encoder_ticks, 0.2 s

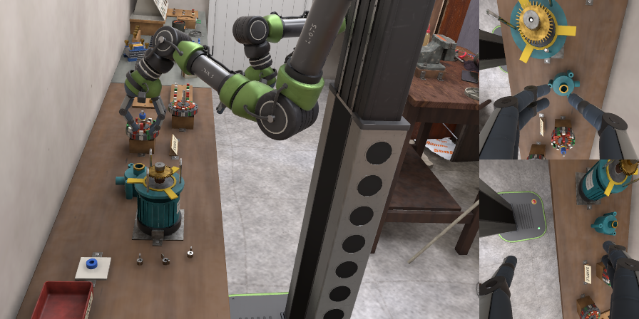R joints -22 -50 141 16 -110 25, 152 -163 1040, 28 11 -95, 96 -4 28, 126, tips 0 -75 146, 12 74 147, -12 74 147. L joints -48 6 99 -27 -74 -138, 430 -96 1033, 0 0 -100, 99 -10 0, 27, tips 0 22 145, 12 -22 147, -12 -22 146. Torso joints 835. Base. Camera 388 1026 1607, -17 -85 -51, -99 14 9
1792,1484,3647,2228,798,2328,126,0,-75,146,12,74,147,-12,74,147,1503,2112,3174,1745,1204,481,27,0,22,145,12,-22,147,-12,-22,146,835,0,0,2048

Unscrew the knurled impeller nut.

1792,1484,3647,2228,798,2328,126,0,-75,146,12,74,147,-12,74,147,1564,2005,3301,1838,1245,320,27,0,23,145,12,-21,146,-12,-22,146,835,0,0,2048
